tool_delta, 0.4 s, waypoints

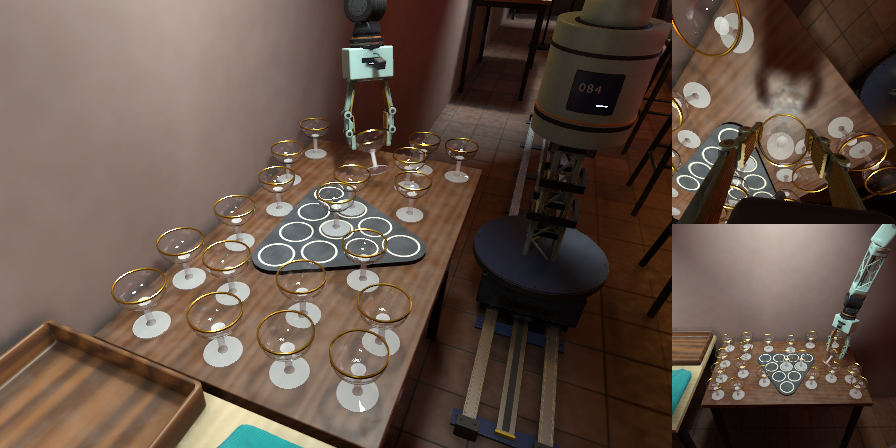R 94 538 1191, 6 97 -22, 97 0 25, 87. Base. Camera 647, 0 57 82, 100 0 0

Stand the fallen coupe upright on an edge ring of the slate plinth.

R500499495500522500490 B500500500
